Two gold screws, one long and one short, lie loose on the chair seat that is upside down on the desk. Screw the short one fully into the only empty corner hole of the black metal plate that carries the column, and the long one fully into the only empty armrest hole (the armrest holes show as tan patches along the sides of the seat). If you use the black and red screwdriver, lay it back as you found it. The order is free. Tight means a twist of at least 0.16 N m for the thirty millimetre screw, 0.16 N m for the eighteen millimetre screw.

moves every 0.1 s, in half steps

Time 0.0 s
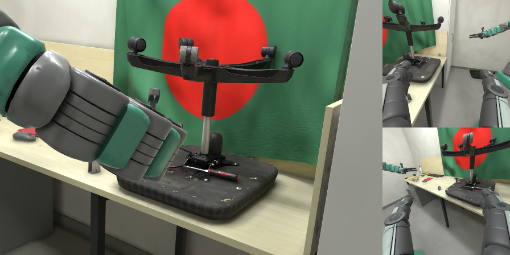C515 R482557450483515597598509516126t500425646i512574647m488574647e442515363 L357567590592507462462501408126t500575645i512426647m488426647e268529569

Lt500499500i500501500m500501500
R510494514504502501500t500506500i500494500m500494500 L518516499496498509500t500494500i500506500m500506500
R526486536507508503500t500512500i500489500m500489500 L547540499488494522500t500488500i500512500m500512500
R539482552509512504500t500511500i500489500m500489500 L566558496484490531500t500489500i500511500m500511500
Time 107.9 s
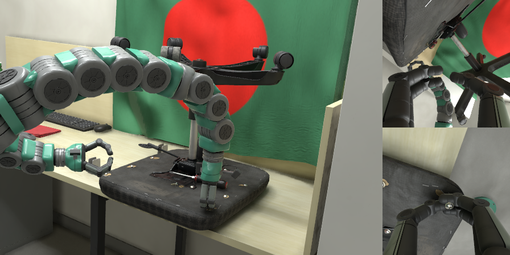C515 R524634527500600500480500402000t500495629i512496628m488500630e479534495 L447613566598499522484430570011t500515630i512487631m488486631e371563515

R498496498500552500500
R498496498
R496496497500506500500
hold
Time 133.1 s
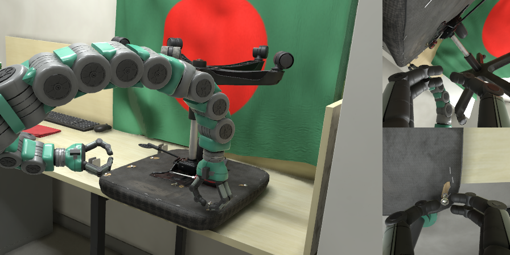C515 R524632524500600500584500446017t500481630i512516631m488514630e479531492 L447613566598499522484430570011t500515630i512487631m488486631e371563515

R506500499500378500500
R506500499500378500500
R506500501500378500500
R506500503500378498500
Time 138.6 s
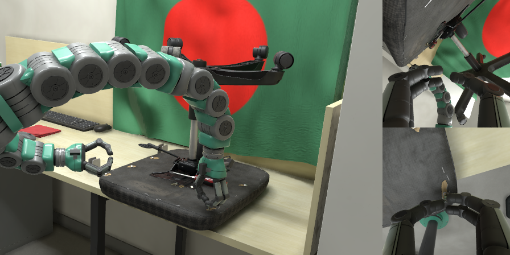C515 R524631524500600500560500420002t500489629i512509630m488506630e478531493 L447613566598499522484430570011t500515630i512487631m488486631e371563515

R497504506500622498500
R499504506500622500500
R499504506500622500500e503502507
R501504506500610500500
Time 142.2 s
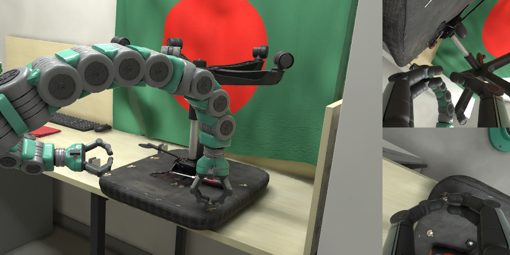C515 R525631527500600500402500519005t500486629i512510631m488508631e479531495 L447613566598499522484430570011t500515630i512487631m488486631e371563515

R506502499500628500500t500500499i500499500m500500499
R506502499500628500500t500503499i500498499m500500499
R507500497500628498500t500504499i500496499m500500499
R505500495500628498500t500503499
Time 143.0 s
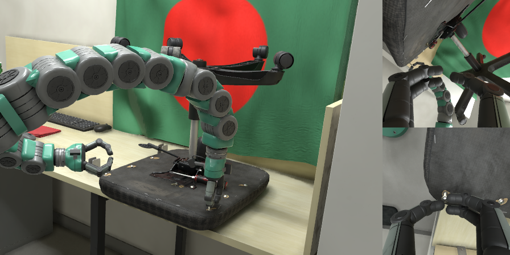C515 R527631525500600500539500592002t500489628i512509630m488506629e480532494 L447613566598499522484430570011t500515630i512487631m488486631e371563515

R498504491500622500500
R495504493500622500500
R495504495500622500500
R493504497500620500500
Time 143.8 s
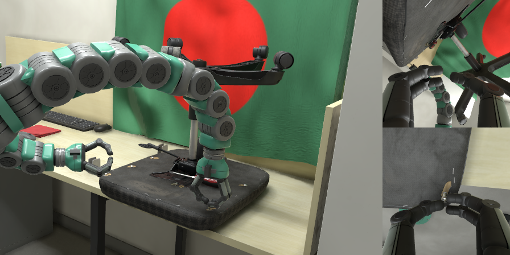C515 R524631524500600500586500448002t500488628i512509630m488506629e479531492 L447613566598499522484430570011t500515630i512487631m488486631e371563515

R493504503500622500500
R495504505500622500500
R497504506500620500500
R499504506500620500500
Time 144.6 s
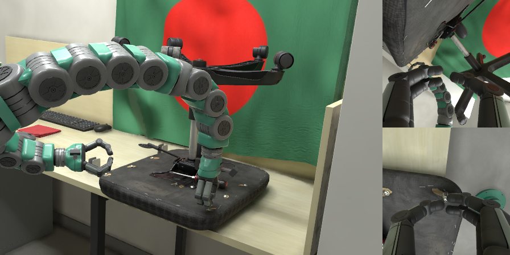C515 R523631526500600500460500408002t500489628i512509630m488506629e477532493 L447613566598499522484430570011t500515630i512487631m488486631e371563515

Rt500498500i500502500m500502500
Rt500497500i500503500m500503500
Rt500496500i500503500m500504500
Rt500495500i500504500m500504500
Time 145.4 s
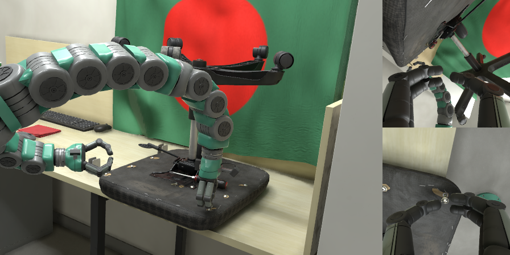C515 R523631526500600500477500403014t500483629i512515630m488514630e477532493 L447613566598499522484430570011t500515630i512487631m488486631e371563515

R501500494500388500500
R503500494500380500500m500501500
R503500494500378500500
R505500495500378500500
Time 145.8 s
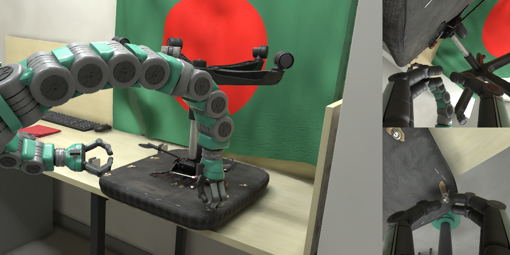C515 R524631524500600500558500418015t500483629i512515630m488515630e478531493 L447613566598499522484430570011t500515630i512487631m488486631e371563515

R505500497500380500500
R504500499500378500500
R506500499500378500500
R508500500500380500500
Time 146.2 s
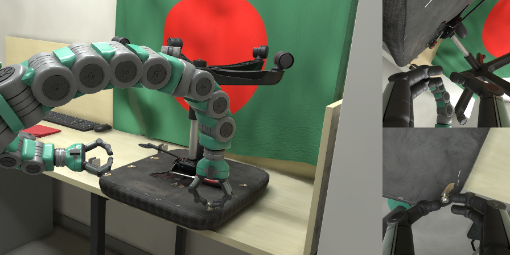C515 R525631524500600500599500490015t500483629i512515630m488515630e479531492 L447613566598499522484430570011t500515630i512487631m488486631e371563515

R506500501500380500500
R506500501500378500500
R506500503500378500500
R505500505500378500500
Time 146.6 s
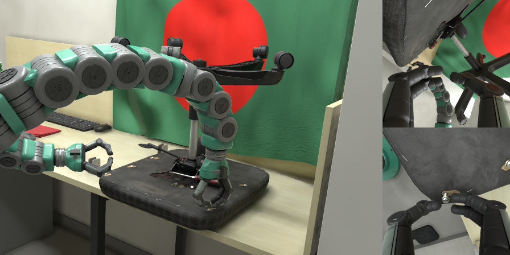C515 R526631525500600500573500568015t500483629i512515630m488515630e480532493 L447613566598499522484430570011t500515630i512487631m488486631e371563515

R503498507498378500500
R501498506498380500500
R499500506500380500500
R499500504500378502500
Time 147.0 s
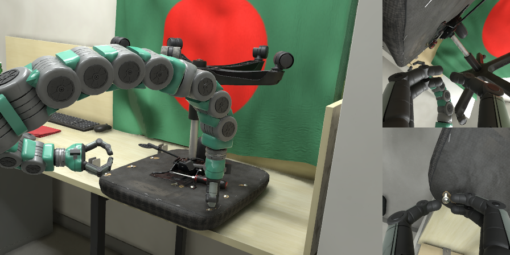C515 R526631526500600500496500600015t500483629i512515630m488515630e480532494 L447613566598499522484430570011t500515630i512487631m488486631e371563515

R499500506500374502500
R497500506500372500500
R495500503500372500500
R493500503500374500500
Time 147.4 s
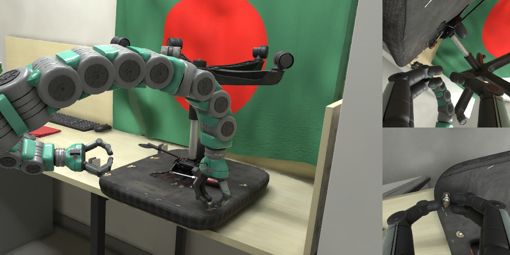C515 R526631527500600500427500568015t500483629i512515630m488515630e480532494 L447613566598499522484430570011t500515630i512487631m488486631e371563515

R495500503500374500500
R494500501500374500500
R496498499500382500500t500502500i500498500m500498500
R496500499500422500500t500505500i500495500m500495500
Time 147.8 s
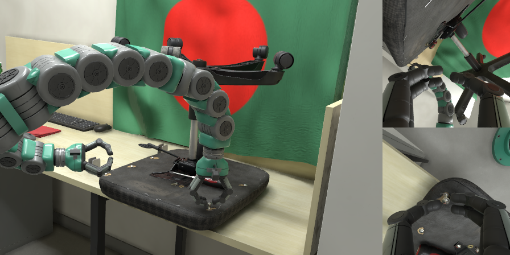C515 R525631527500600500402500479013t500484629i512514630m488514630e479531494 L447613566598499522484430570011t500515630i512487631m488486631e371563515

R500500500500474500500
R502500500500538500500t500504500i500495500m500495500
R504502501500588500500t500498500i500495500m500495500
R504502501500616500500i500501500m500495500
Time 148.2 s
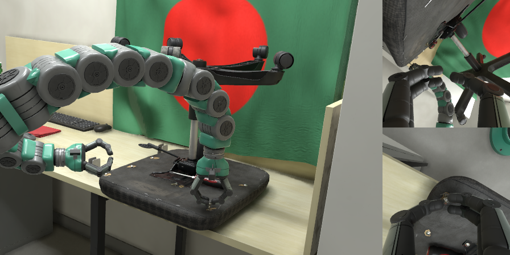C515 R525631527500600500401500513006t500486629i512510631m488508630e479531494 L447613566598499522484430570011t500515630i512487631m488486631e371563515

R506502499500626500500i500501500m500495500
R508500500500628500500t500502499i500498499m500500499
R507500497500626500500t500504499i500496499m500500499
R505500495500628500500t500506497i500494497m500499498
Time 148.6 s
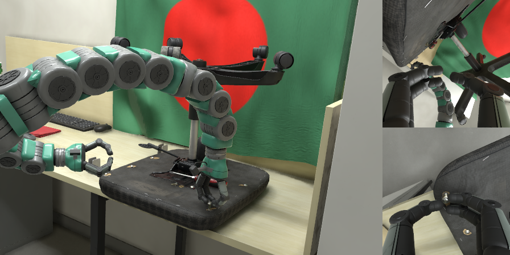C515 R526631527500600500448500586004t500487629i512510631m488506630e480532495 L447613566598499522484430570011t500515630i512487631m488486631e371563515

R503500493500628500500i500495498
R502502492500626500500t500501500i500496499m500501500
R500504492500622500500m500501501
R498504491500622500500i500498500
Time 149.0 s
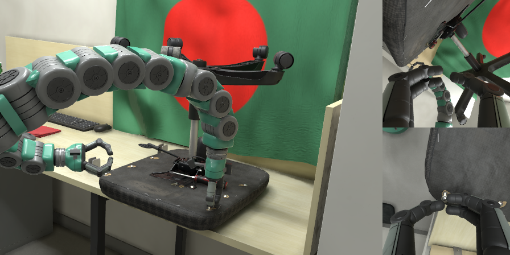C515 R527631525500600500533500594002t500489628i512509629m488506629e480532494 L447613566598499522484430570011t500515630i512487631m488486631e371563515

R496504491500622500500
R495504493500620500500
R493504495500620500500
R493504495500622500500
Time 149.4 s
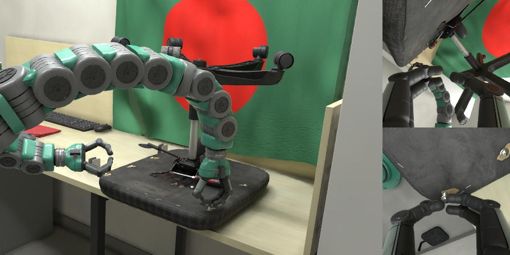C515 R526631524500600500593500537002t500489628i512508629m488506630e480532492 L447613566598499522484430570011t500515630i512487631m488486631e371563515

R493504497500622500500
R492504498500620500500
R492504500500622500500
R493504503500622500500
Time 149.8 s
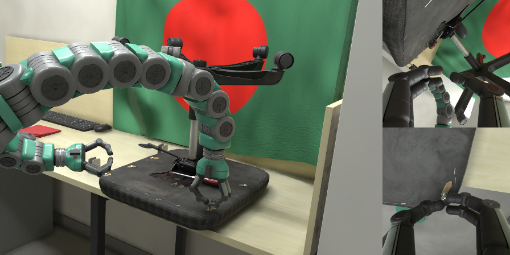C515 R525631524500600500593500464002t500489628i512508629m488506630e479531492 L447613566598499522484430570011t500515630i512487631m488486631e371563515

R495504505500622500500
R497504506500622500500
R497504506500622500500e503502507
R498506508500622500500e502502509
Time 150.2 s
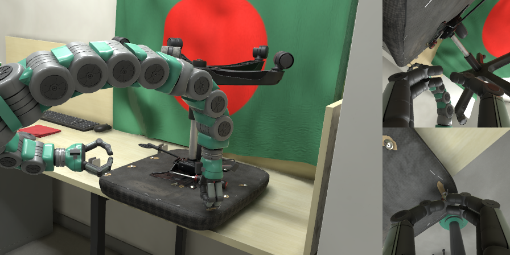C515 R523631525500600500523500403002t500488628i512508629m488506630e478531492 L447613566598499522484430570011t500515630i512487631m488486631e371563515

R501506506500622500500
R503504507500612500500
R501504504500572500500t500499500i500501500m500502500
R502506500500522500500t500497501i500504501m500506501 L500500500
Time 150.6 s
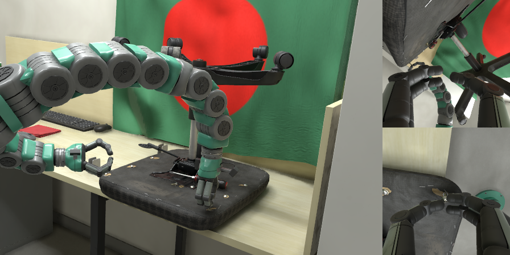C515 R523631526501600500461500408003t500488628i512509629m488507630e478531494 L447613566598499522484430570011t500515630i512487631m488486631e371563515

R501504496500458500500t500495501i500507501m500509501
R501504494500408502500t500495502
R501502494500384502500t500496502 L500500500
R501502494500378500500t500499501
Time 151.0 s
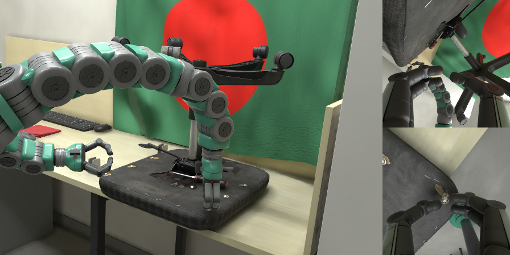C515 R524632525500600500522500402015t500483630i512515630m488515631e478532493 L447613566598499522484430570011t500515630i512487631m488486631e371563515

R503500494500380500500
R505500495500378500500
R505502497500378500500
R505500497500378500500
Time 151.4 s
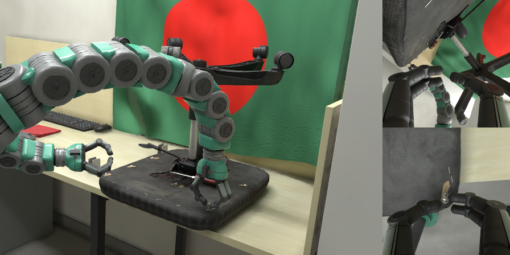C515 R524632524500600500583500444015t500483630i512515630m488515631e479531492 L447613566598499522484430570011t500515630i512487631m488486631e371563515

R506500499500378500500
R506500499500380500500
R506500501500380500500
R506500503500378500500
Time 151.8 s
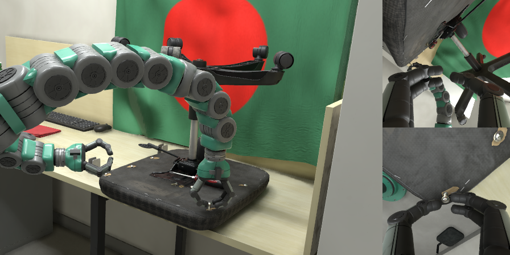C515 R526632524500600500593500536015t500483630i512515630m488515631e480531492 L447613566598499522484430570011t500515630i512487631m488486631e371563515

R505500505500378500500
R503500505500378500500
R503498505500378500500
R503498507500380500500
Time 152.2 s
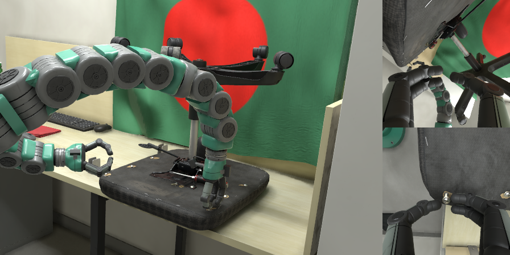C515 R526632525500600500543500590015t500483630i512516630m488515631e480532493 L447613566598499522484430570011t500515630i512487631m488486631e371563515

R501500506498380500500
R499500506498376500500
R497500506500372502500
R497498506500372502500
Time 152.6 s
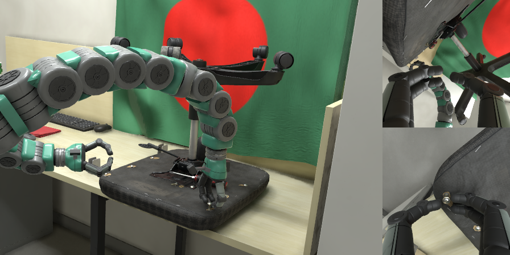C515 R526632526500600499459501591015t500483630i512516630m488515631e480532494 L447613566598499522484430570011t500515630i512487631m488486631e371563515

R495500503500374500500
R493500503500374500500
R494500501500374500500
R496500501500376500500
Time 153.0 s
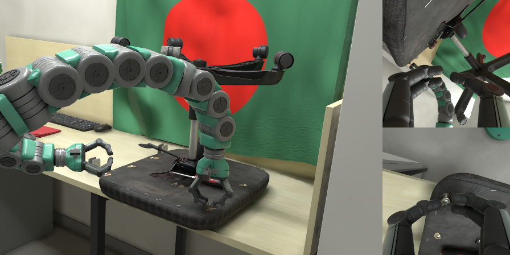C515 R525632527500600500401500515015t500483630i512516630m488515631e480532495 L447613566598499522484430570011t500515630i512487631m488486631e371563515

R496500501500388500500
R496500501500430500500
hold
R500500500500496500500
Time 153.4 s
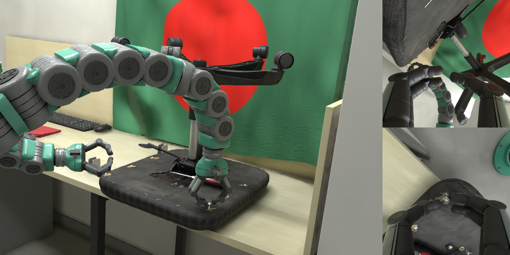C515 R524632527501600500404500473015t500483630i512516630m488515631e479531494 L447613566598499522484430570011t500515630i512487631m488486631e371563515

hold
hold
R500472500503516505500
R500448500507534507500
R502446500508554510500
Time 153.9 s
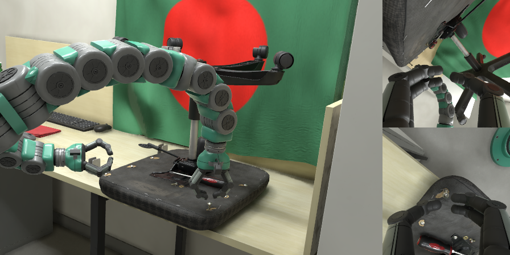C515 R524625527498600503401498488015t500483630i512516630m488515631e479528493 L447613566598499522484430570011t500515630i512487631m488486631e371563515

R502464500510568512500
R504478503511576514500
R501482504513576515500
R500484508513574515500
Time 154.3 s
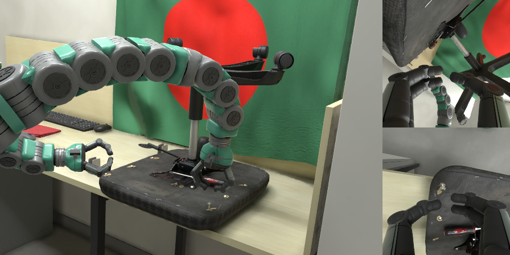C515 R525620528493599513406489533015t500483630i512516630m488515631e481526487 L447613566598499522484430570011t500515630i512487631m488486631e371563515

R502484509514576513500
R504488511514576513500
R504490513514576513500
R503490515513576515500
